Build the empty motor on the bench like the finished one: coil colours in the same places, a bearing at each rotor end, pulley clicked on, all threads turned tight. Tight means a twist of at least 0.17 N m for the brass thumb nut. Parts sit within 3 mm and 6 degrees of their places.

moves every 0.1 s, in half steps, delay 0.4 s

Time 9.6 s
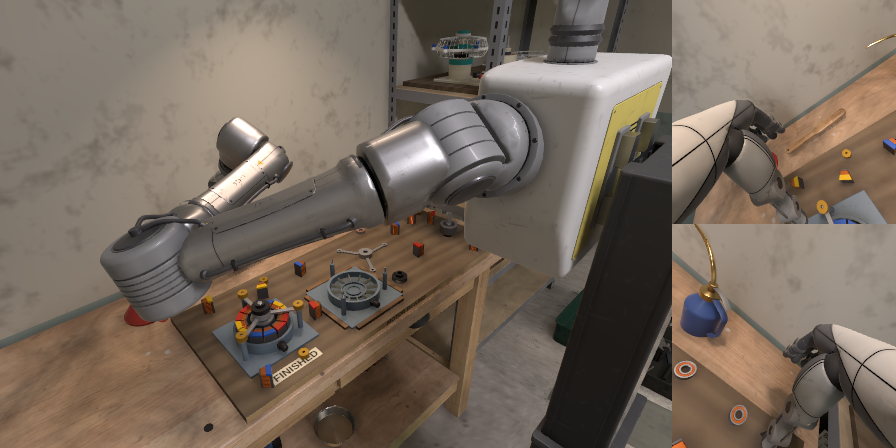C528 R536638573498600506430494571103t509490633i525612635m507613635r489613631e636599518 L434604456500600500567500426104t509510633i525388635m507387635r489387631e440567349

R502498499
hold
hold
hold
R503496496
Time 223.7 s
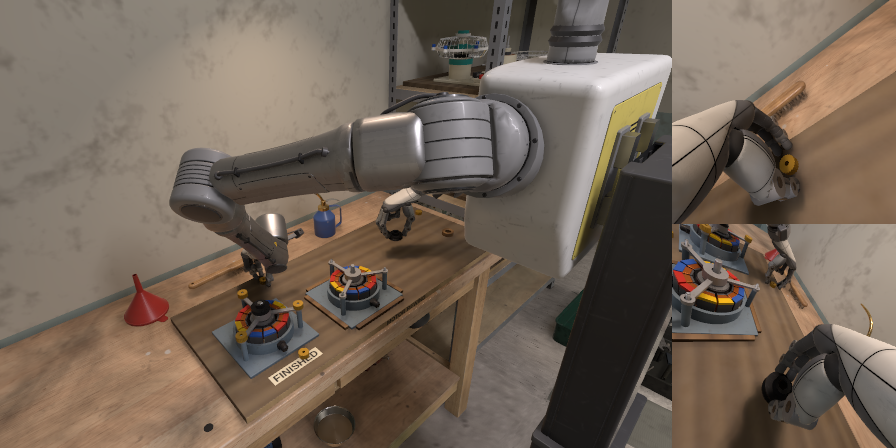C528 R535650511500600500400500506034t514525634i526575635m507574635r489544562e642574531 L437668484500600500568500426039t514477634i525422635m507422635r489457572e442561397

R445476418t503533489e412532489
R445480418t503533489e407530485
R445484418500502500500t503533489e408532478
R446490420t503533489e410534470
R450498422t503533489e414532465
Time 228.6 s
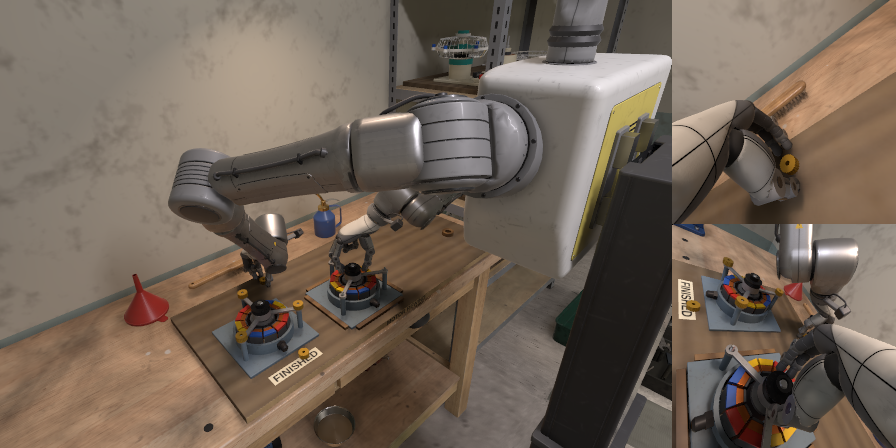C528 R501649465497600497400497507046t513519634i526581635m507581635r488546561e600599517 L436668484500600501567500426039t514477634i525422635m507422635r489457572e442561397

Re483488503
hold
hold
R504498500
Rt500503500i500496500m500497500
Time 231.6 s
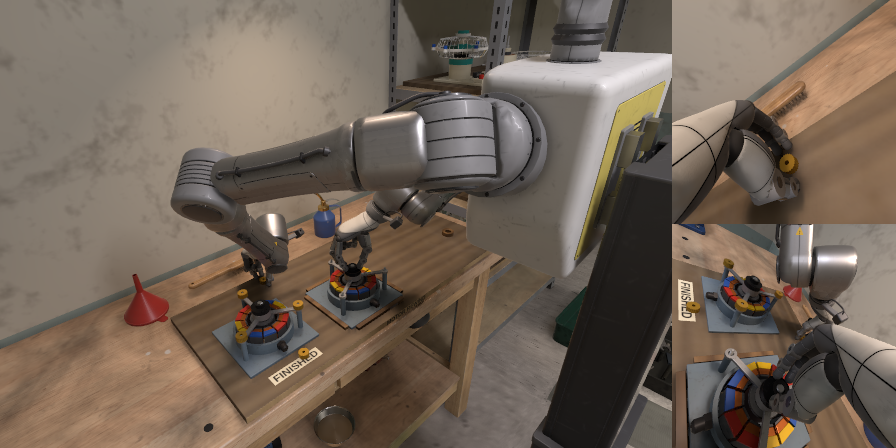C528 R501646464498600500400498507022t515531634i526567636m506572635r489544564e597598518 L437668484500600501567500426039t514477634i525422635m507422635r489457572e442561397

Rt504532488
R504528500t504532488
R504518500t504532488
R504508500t504532488
R506500499t504532488
R506496499t504532488 Li500499500
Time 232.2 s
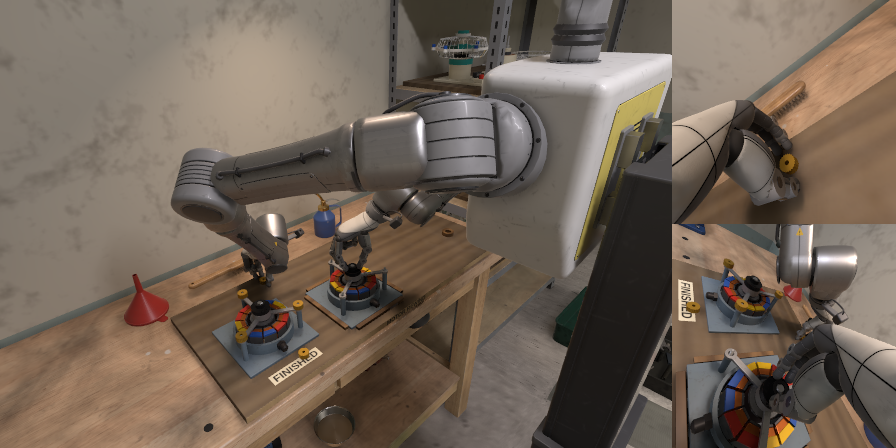C528 R501646464498600500400498507022t515531634i526567636m506572635r489546560e597598518 L437668484500600501567500426039t514477634i525422635m507422635r489457572e442561397

R504492500t504532488
R503490498t503529489i497483494m500487494e490488508
Rt503532488i497482494m500485494
Rt503531488i496482493
Rt503531488i496482493
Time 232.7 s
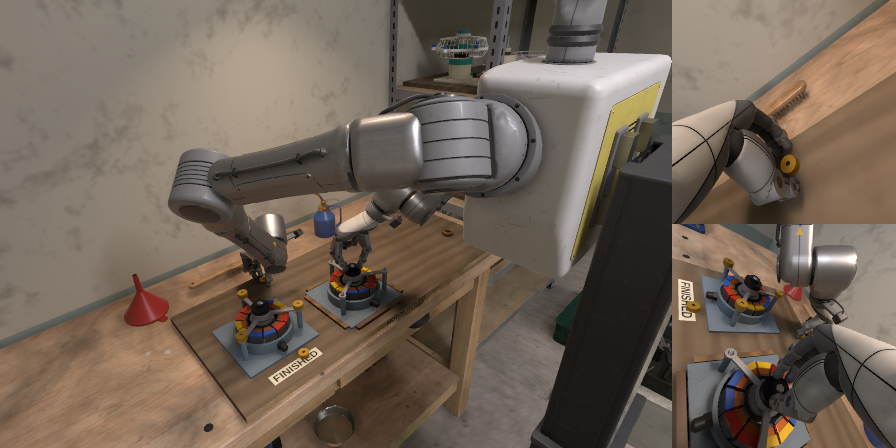C528 R501646464499600500400499507022t515532634i526568636m507573635r489546560e597598518 L436668484501600501568500426039t514477634i525422635m507422635r489457572e442561397

Rt503531487
Rt503531488
Rt503528489i497484494m499487494 Lt501497500i500504500m500504500
Rt501514495i498494497m500494497r500499504 Lt501495500i500505500m500505500
Rt499498499i499506499m500502499r500500507 Li500505500m500505500
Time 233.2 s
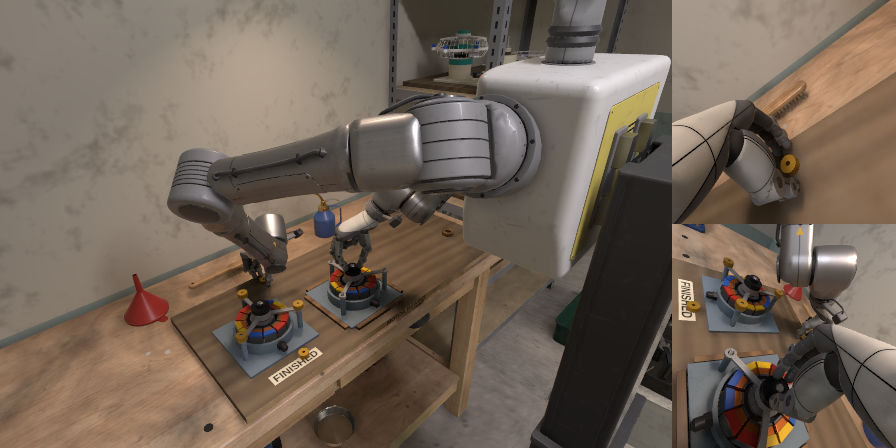C528 R501645464499600500400499507022t515532634i527568636m507573636r489546560e596597519 L436668484501600501568500426039t514477634i525422635m507422635r489457572e442560397

Rt499491500i500510499m500505500r500498509 Lt501496500i500505500m500505500
Rt498488501i500512500r500498507 Lt501497500i500505500m500505500
Ri500506501 Lt501497500i500505500m500505500
Rt500498500i500501500 Lt501497500i500505500m500505500
Lt501496500i500505500m500505500
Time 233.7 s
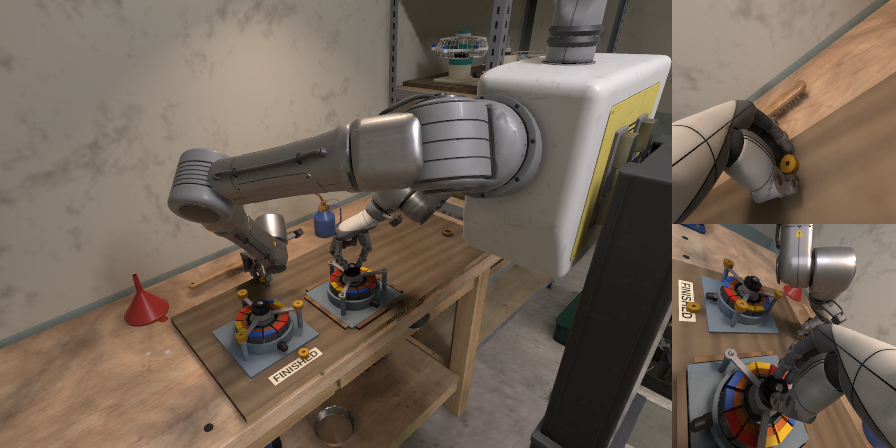C528 R501645464499600500400499507022t516532633i526570635m507572634r489546566e596597519 L436668484500600501567500426030t515472634i525427635m507427635r489457572e442560397

R504500500 Lt500501500i500506500m500505500
Lt500498499i500502499m500502499
Lt501490498i499504498m500504498r500500498
Lt502482496i499505498m499505497r500500497
R502490499 L502492499t502481495i499507498m499507497r500500497
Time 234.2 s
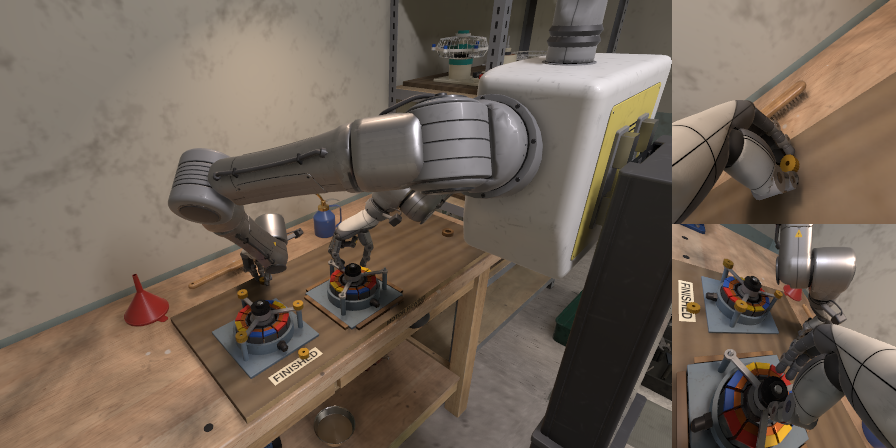C528 R501645464499600500400499507038t514523634i526578635m507578636r489543571e596596519 L436668484500600501567500426020t515470634i526434636m507434636r489457572e442561397

R502474499 L504484500t502482495i498509497m499508497r500500497
R511466517500504500500 L512474500t501484495i498511496m500509496r500500497e499478510
R532470549500510500500 L524464498t501484495r500500497
R546480575500514500500 L535462497498502501500t501483495i498510497r500500497
R553494587500516500500e577472533 L542464497t501483495m500508497r500499497
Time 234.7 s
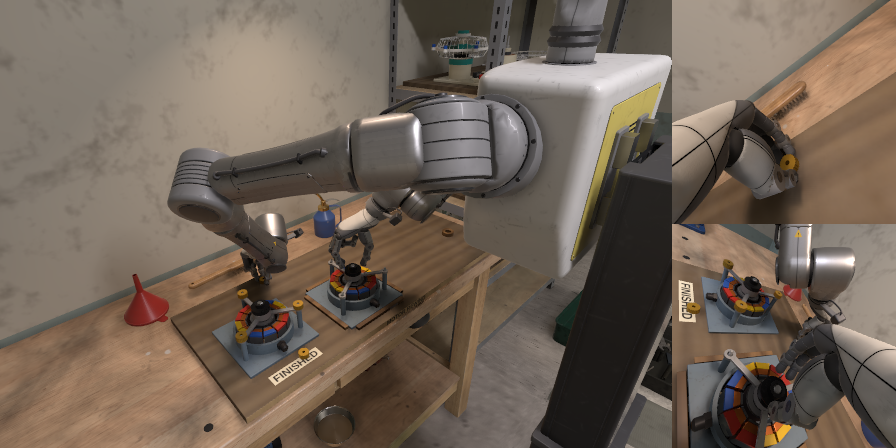C528 R501643464499600500400499507038t514523634i526578635m507578636r489543571e596596519 L436667484500600501567500426017t516467634i526434636m506435635r489457568e442560397

R555504591500516500500e582472528 L544468496t501483495r500499497
R553506592500516500500e582472523 L544470496t501483495r500499497
R552508590502516499500e578472516 L544472496t501483495r500499498
R552510590502518499500e575472511 L544472496t501483495
R554512589500518500500e573472508 L545474495500502500500t501483495r500498499
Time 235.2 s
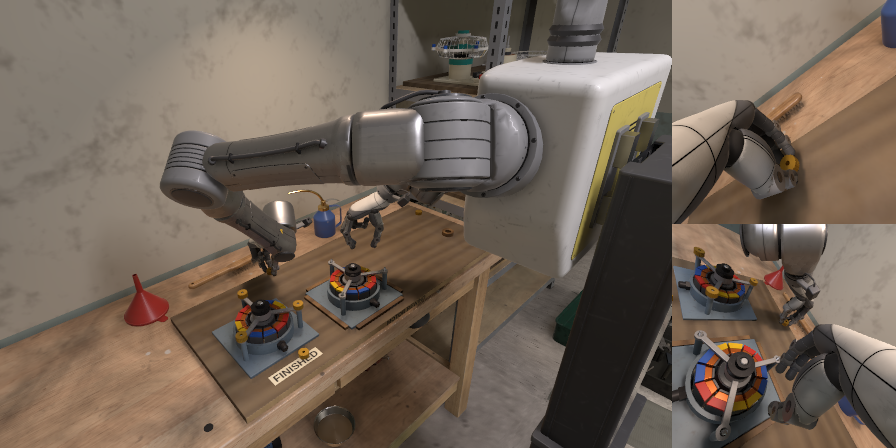C528 R511639481499600500402499518038t514523634i526578635m507578636r489543571e608590525 L444659483500600500567500426017t516468634i526435636m507435635r489456563e440553397

R552512590500516500500e569472505 L548476496t501483495
R551514588500516500500e564472504 L546476497t501483495
R552514590500518500500e558470502 L546476497t501483495
R551514588502518499500e553472500 L545478495t501483495
R551512588503516501500e546474497 L547478494t501483495
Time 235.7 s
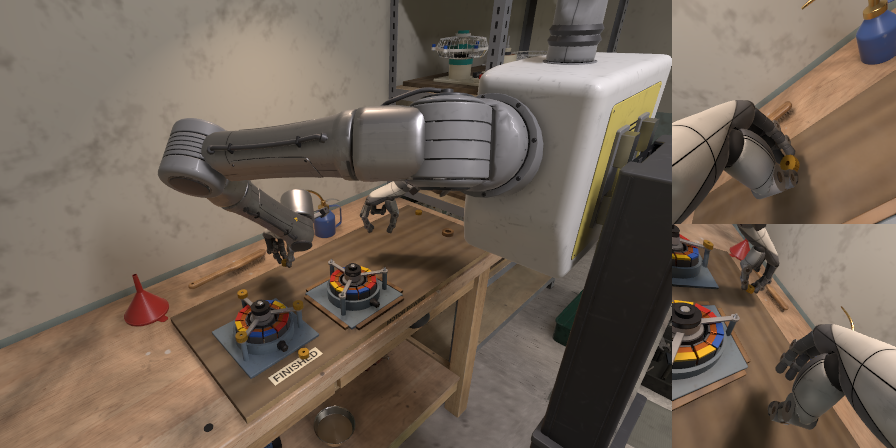C528 R525641505500600500405500533038t514523634i526578635m507578636r489543571e630583529 L455652483500600500566500425017t516468634i526435636m507435635r489454561e440549399

R551516588503516501500e544476496 L547480494t501483495
R551516588500518500500 L547480494t501483495
R551516588500518500500 L548482496500502500500t501483495
R551516588502516499500 L550486495t501483495
R550516586502516499500 L550488495t501483495e511502524
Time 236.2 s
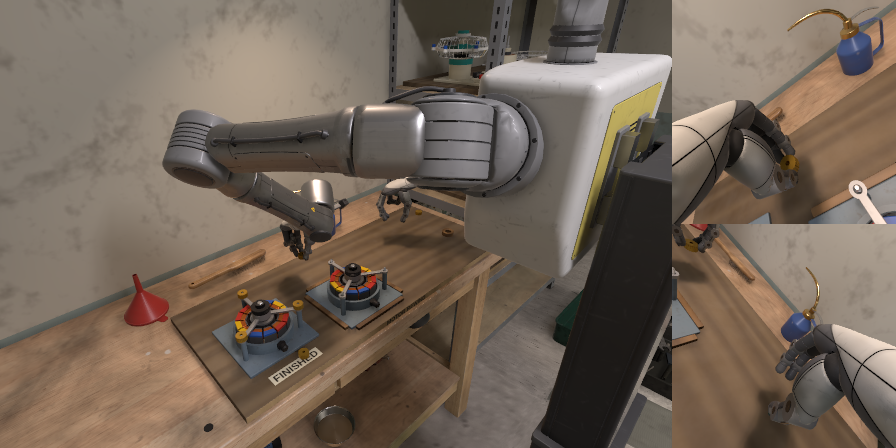C528 R538646530499600500411499546038t514523634i526578635m507578636r489543571e646575529 L468646482500600500566500425017t516468634i526435636m507435635r489453560e441547402

R550516586500516500500 L547492494t501483495e512502525
R550518586501516502500 L541500496t501483495e511504524
R550520586503518501500 L531506494t501483495
R549520585502518499500 L519506497t501483495
R548520583502516499500 L507504496t501483495
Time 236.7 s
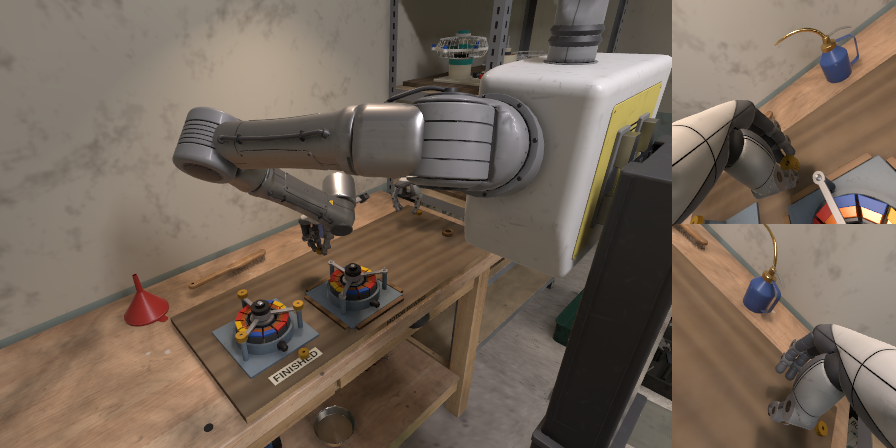C528 R552651554500600500420500560038t514523634i526578635m507578636r489543571e655570528 L481642482500600500566501425017t516468634i526435636m507435635r489453560e443547407

R540520572502514499500e488504502 Lt501483495
R532520553502512499500e486506503 Lt501483495
R520512532 Lt501483495
R509506511 Lt501483495
R502498499501502502500 Lt501483495i499509497
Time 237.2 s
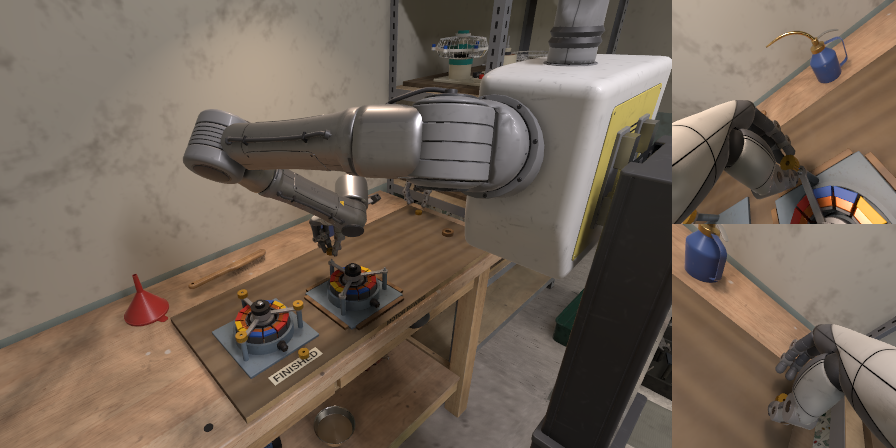C528 R565657578499600500430500571038t514523634i526578635m507578636r489543571e658569527 L487644481500600500566500425017t516468634i526435636m507435635r489453560e446549411

Lt501483495
Lt501483495
Lt501483495
Lt501483495
R497498495 L498500497t501483495
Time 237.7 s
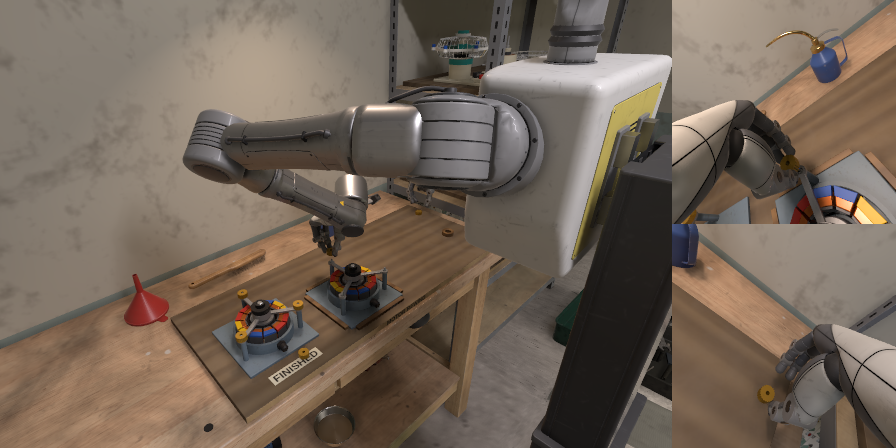C528 R569659584499600500433499574038t514523634i526578635m507578636r489543571e656569528 L487644481500600500566500425017t516468634i526435636m507435635r489453560e446549411

Lt501483495
Lt501483495
Lt501483495
Lt501483495
Lt501483495e497506495
Lt501483495e493538474
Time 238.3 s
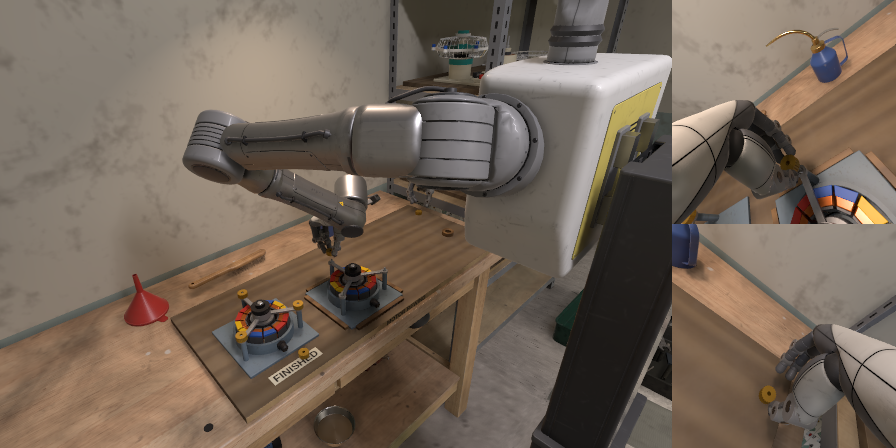C528 R568659584499600500433499574038t514523634i526578635m507578636r489543571e657570527 L486644481500600500566500425017t516468634i526435636m507435635r489453560e445549411

L501498497500502500500t501483495e491576450
Lt501483495e497598440
Lt501483495e506604442
Lt501483495e516604446
Lt501483495e525606447
Lt501483495e535604451
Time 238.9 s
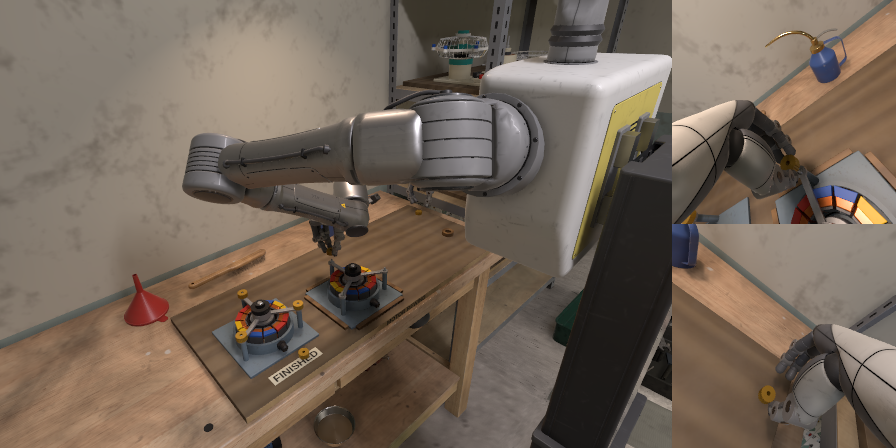C528 R568659584499600500433499574038t514523634i526578635m507578636r489543571e657570527 L487644481500600500565500424017t516468634i526435636m507435635r489453560e444557405

Lt501483495e545602457
Lt501483495e554600461
Lt501483495e563600465
Lt501483495e573596471
Lt501483495e581590478
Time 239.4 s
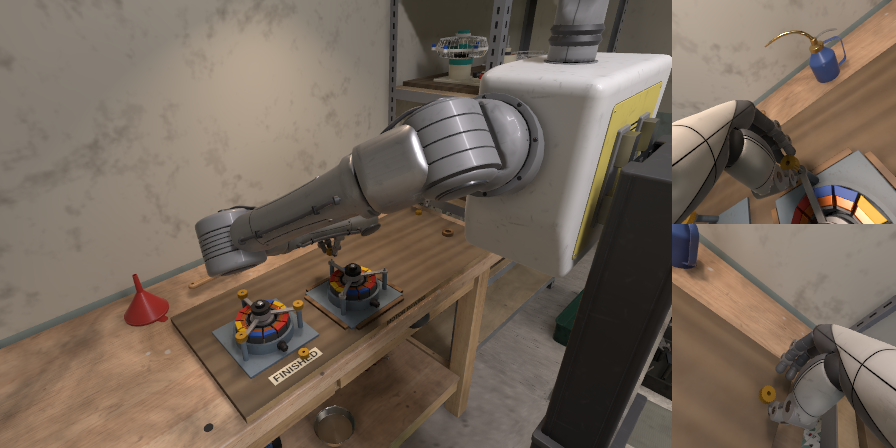C528 R568659584499600500433499574038t514523634i526578635m507578636r489543571e656570527 L487644481500600499565499424017t516468634i526435636m507435635r489453560e449584391

L501498497t501483495e572570485
Lt501483495e541536496
Lt501483495
Lt501483495
Lt501483495
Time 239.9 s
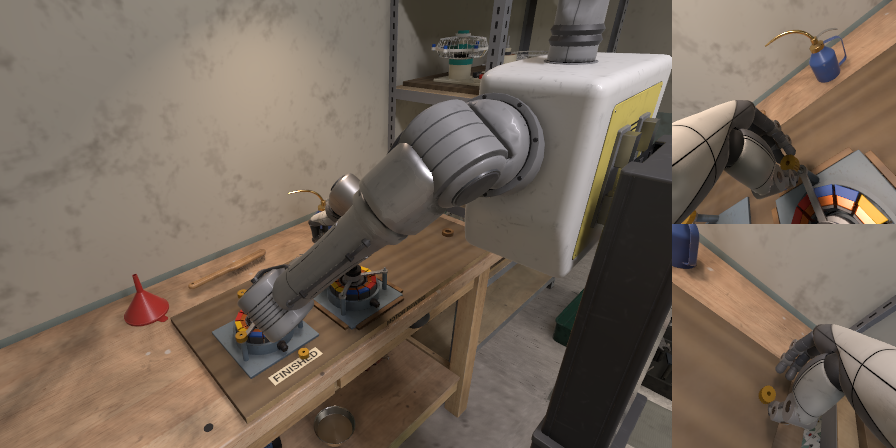C528 R568659584499600500433499574038t514523634i526578635m507578636r489543571e656570527 L486644481501600500565499424017t516468634i526435635m507435635r489453560e467610382

Lt501483495
R501496497 L501506497t501483495
L502520499t501483495
L502524499t501483495
L501518497t501483495
